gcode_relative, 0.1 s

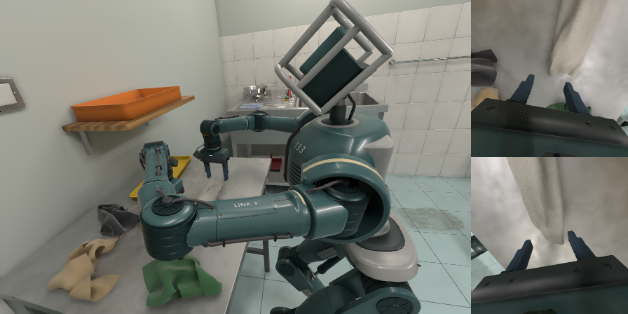R 449 -127 879, 1 1 -100, 99 -15 0, 70. L 517 132 897, 6 -1 -100, -99 15 -6, 59. Base. Camera 121 606 1330, 28 -86 -42, -96 -26 -10

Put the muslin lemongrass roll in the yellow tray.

T1 G91 G1 X1.0 Y6.9 Z9.3 A0.0 B0.0 C0.0 S100.4
T2 G91 G1 X-7.1 Y-9.1 Z4.2 A-0.2 B1.1 C0.0 S99.1
